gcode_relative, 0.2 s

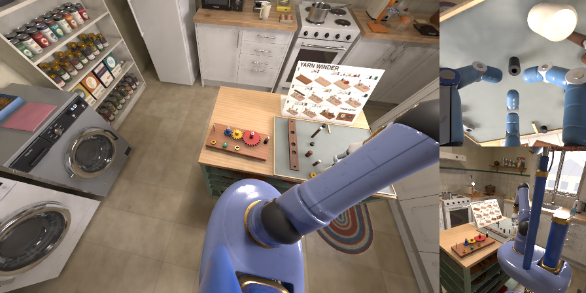R 387 -365 67, 0 0 -100, 77 64 0, 30, tips 0 -23 132, 20 11 133, -20 11 133. Base. Camera 5 163 712, 49 9 -87, 18 -98 0

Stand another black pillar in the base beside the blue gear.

G91 G1 X1.4 Y1.1 Z-14.1 A0.0 B0.0 C0.0 S29.6
